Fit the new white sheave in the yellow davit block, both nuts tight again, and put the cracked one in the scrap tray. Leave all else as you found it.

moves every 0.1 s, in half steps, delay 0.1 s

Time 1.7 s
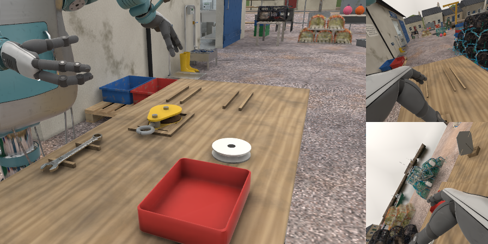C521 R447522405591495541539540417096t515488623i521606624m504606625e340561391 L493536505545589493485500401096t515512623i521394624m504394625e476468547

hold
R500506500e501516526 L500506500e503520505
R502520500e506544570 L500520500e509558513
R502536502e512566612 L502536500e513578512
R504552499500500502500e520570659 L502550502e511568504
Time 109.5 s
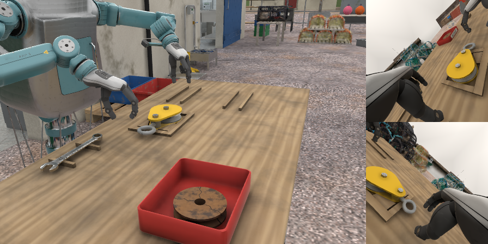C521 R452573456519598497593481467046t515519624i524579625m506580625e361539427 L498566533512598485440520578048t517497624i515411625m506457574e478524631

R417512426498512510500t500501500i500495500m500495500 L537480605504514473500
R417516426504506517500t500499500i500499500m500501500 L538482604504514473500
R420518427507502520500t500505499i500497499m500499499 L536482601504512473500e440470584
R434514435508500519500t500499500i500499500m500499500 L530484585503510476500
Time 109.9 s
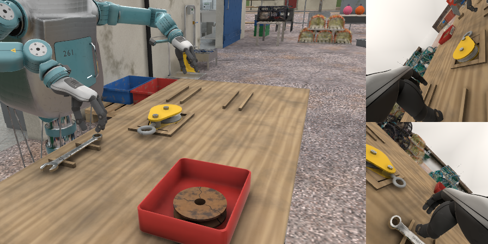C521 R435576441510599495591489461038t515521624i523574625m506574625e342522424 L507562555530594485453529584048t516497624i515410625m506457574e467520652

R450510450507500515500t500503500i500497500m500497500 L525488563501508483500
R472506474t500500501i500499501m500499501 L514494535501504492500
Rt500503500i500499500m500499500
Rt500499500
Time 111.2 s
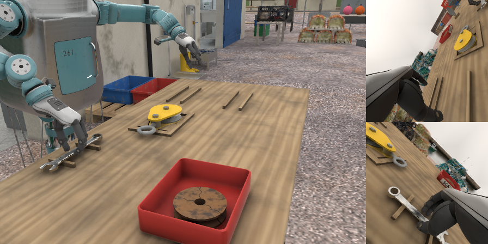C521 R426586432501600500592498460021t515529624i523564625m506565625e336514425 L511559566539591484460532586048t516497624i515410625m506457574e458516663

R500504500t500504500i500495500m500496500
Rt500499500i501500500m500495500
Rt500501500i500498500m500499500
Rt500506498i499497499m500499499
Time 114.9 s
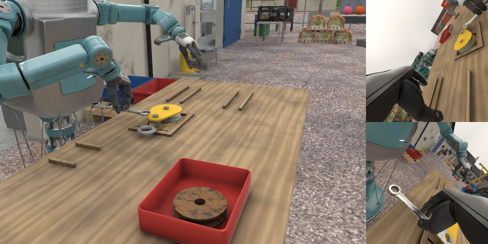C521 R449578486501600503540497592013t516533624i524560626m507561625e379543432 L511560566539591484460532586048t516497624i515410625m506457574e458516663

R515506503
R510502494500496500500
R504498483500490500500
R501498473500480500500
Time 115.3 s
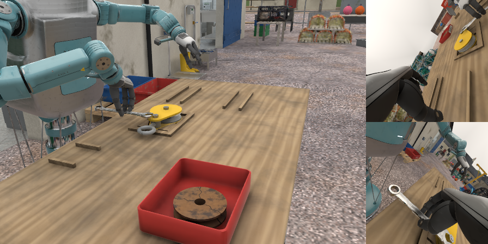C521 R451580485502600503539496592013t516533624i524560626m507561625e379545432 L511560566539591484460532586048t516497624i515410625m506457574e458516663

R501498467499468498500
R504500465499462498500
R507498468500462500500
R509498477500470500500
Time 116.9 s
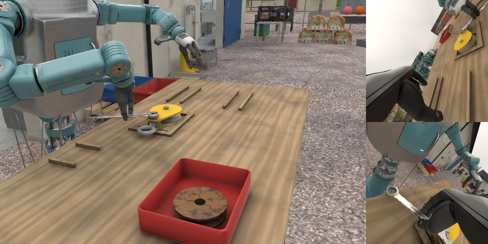C521 R455580477502600505504495600013t516532624i524559626m507560625e388543435 L511560566539591484460532586048t516497624i515410625m506457574e458516663

R502498512500516500500
R503498519500526500500
R505498527500536500500e481500493
R506500532498542501500
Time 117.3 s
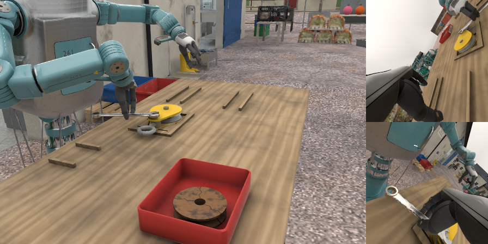C521 R455580479502600504514496599013t517532624i524559625m507560625e387544435 L511559566539591484460532586048t516497624i515410625m506457574e458516663

R509500532497544500500t499517494
R512500532497544500500
R514498532498544501500
R516498531497544503500
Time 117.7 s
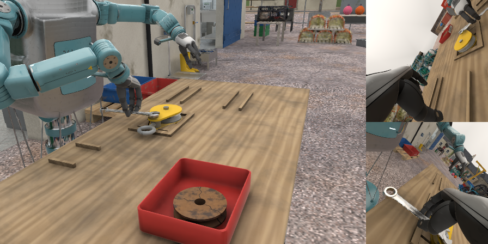C521 R457580486502600501547498588013t516531624i524558625m507560624e384544434 L511559566539591484460532586048t516497624i515410625m506457574e458516663

R520498530497542503500i499495498
R523498530497542503500
R525498529498544501500m499495498
R525498523498540501500
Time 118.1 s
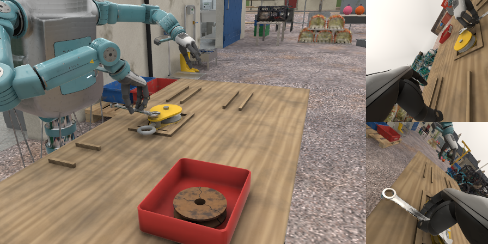C521 R460580492499600498572502570013t515529625i524557625m506559624e386546436 L511559566539591484460532586048t516497624i515410625m506457574e458516663

R524498519498532501500
R520498514497522500500t502520494i500497499
R513498510499512498500
Rm500496499
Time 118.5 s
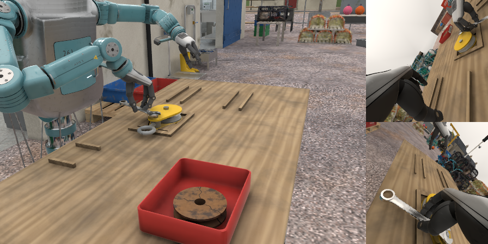C521 R463580495498600497584504554013t515529625i524556624m506558624e389548439 L511559566539591484460532586048t516497624i515410625m506457574e458516663

hold
Ri499498500
R505498503502498499500
R500498497503490495500
R495498494505482490500
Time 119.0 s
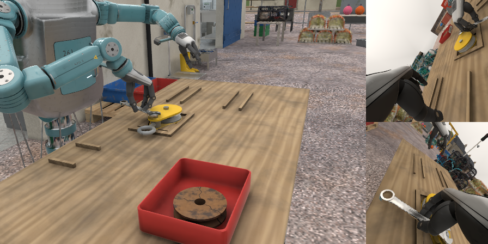C521 R463580495498600498585503553014t514528625i524556625m506558624e389548439 L511559566539591484460532586048t516497624i515410625m506457574e458516663

R492498491506478492500t502521494
R492500491505480493500t502521493i499496498
R487500498t501519494i499494498m500494497
R481500506i499492497
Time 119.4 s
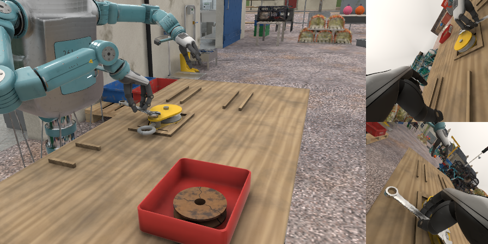C521 R462580494504600502577496564013t516532624i524560626m506560625e385548436 L511559566539591484460532586048t516497624i515410625m506457574e458516663

R475498513500498500500
R471494519
R478476521500502500500
R491460526500508503500
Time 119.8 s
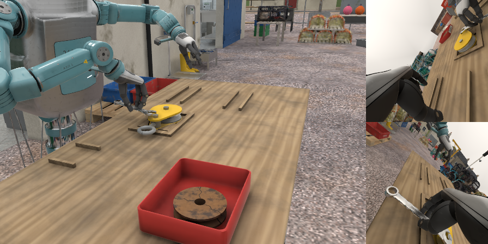C521 R457580496505600502576495565013t516532624i524560626m507561625e382548435 L511560566539591484460532586048t516497624i515410625m506457574e458516663

R517468545501520502500
R539488564500532500500
R549500574500536500500t501517494m499491496
R550502575500538500500
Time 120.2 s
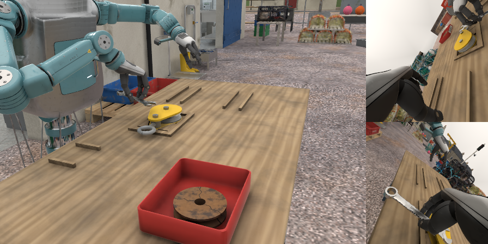C521 R459574505504600502584496555013t515533624i524559626m507561625e391549440 L511559566539591484460532586048t516497624i515410625m506457574e458516663

R550502575500538500500
R548504572500538500500
R533510551499526498500
R518514527499514498500
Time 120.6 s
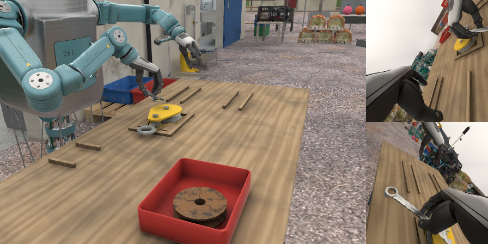C521 R469575518504600501594496533013t515532624i524559626m506561625e406554456 L511559566539591484460532586048t516497624i515410625m506457574e458516663

R506512508
hold
hold
hold
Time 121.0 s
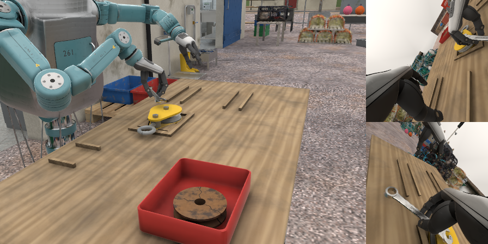C521 R472577524504600500597496524013t515532624i524559626m506561625e408555461 L511559566539591484460532586048t516497624i515410625m506457574e458516663

R503510495506504500500
R509520489511506501500
R512518487508506501500
R511506488504502499500
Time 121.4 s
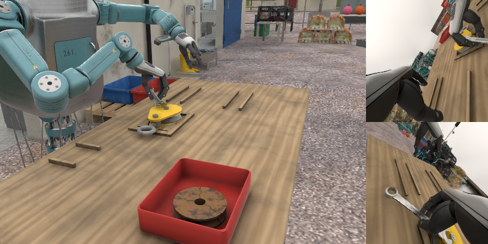C521 R473579523504600503598496522013t515532624i524559626m506561625e406557460 L511560566539591484460532586048t516497624i515410625m506457574e458516663

R501500489502496499500
R490500485500490500500
R480498483500478500500
R475498482500468500500e478482458
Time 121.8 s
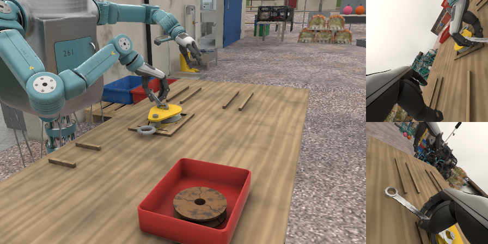C521 R473580520504600505597495526013t515532624i524559626m506561625e404557458 L511560566539591484460532586048t516497624i515410625m506457574e458516663

R475498479500464500500
R478500480500464500500
R487500482500468500500
R496500485500476500500
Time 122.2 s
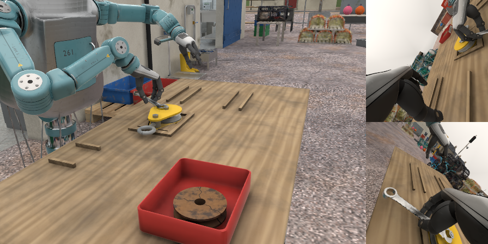C521 R468580516503600506587495549013t515532624i524559626m506561625e399554450 L511559566539591484460532586048t516497624i515410625m506457574e458516663

R499498493
hold
hold
hold
R506500495
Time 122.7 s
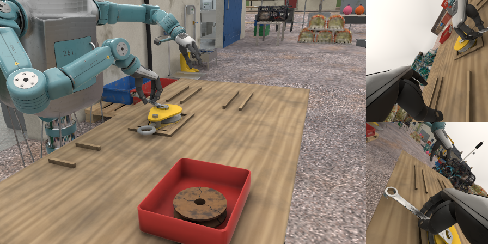C521 R468580514502600506583495556013t515532624i524559626m506561625e398552447 L511560566539591484460532586048t516497624i515410625m506457574e458516663

R512500492
R512498492
R509498495
R510498502500510500500
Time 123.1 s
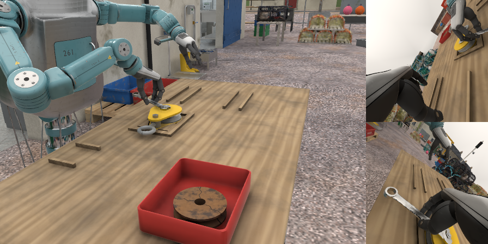C521 R470580513502600506583495555013t515532624i524559626m506561625e399551447 L511560566539591484460532586048t516497624i515410625m506457574e458516663

R513500510500522500500t502516495i498492497
R519500513500532500500
R524500513500538500500
R527500514500542500500
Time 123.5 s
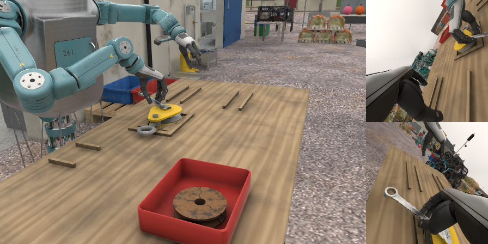C521 R473580515503600506591495541013t515532624i524559625m506561625e401553450 L511559566539591484460532586048t516497624i515410625m506457574e458516663

R529500512498544501500
R532498510498544501500
R533498508498544501500
R534500506500542503500
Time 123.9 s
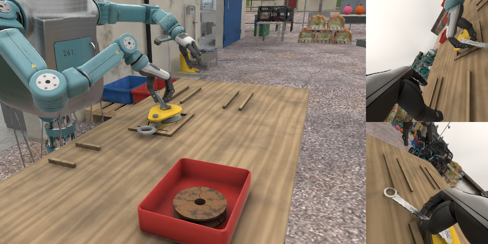C521 R478580517503600505599496515013t515532624i524559625m506561625e406555459 L511559566539591484460532586048t516497624i515410625m506457574e458516663

R534500503501542504500
R534498500501544504500
R534498497500544503500t503518494i499495498m500493497e532488541
R535500494500542503500
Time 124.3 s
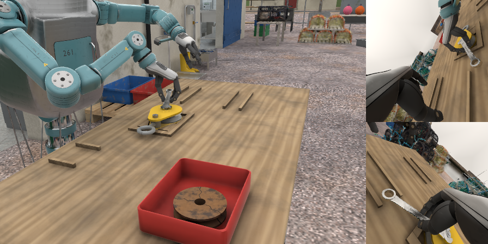C521 R485580518501600504598500479013t514530625i524557625m506560625e412556468 L511559566539591484460532586048t516497624i515410625m506457574e458516663

R535500492500542503500
R529500491500536503500
R522498492501528502500
R515498493500516500500
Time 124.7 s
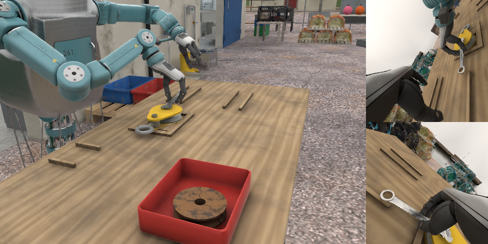C521 R491581517500600504589502454013t514529625i523557624m507559624e418553477 L511559566539591484460532586048t516497624i515410625m506457574e458516663

R510498494500506500500
R507500496t504520494i500498500
hold
hold
R499498498498492494500t505521494
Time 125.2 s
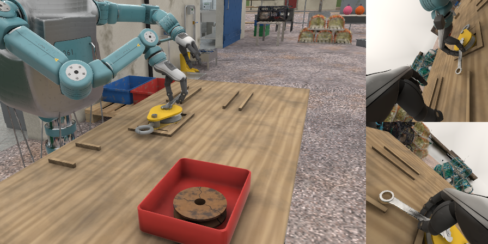C521 R492581516500600505586503449013t514529625i524556625m507559624e419553479 L511559566539591484460532586048t516497624i515410625m506457574e458516663

R493498501495484491500i499498499
R490500503495480491500
R488500505496482493500i499496499
R492500512i499494498
